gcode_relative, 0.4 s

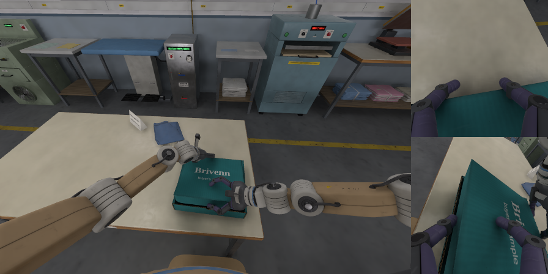R 356 -4 109, 26 79 -56, 93 -5 36, 59, tips 0 -42 146, 0 33 146. L 574 40 62, 57 -26 -78, -19 -97 18, 62, tips 0 40 146, 0 -39 146. Base. Camera 97 3 677, 70 4 -71, 6 -100 0

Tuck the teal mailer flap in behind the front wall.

T1 G91 G1 X1.3 Y0.4 Z-0.3 A0.0 B0.0 C0.0 S47.2
T1 M100 (thumb) 0.0 -3.8 1.0
T1 M100 (index) 0.0 4.7 1.1
T2 G91 G1 X0.0 Y0.0 Z0.0 A0.0 B0.0 C0.0 S62.5
T2 M100 (index) 0.0 0.3 1.1
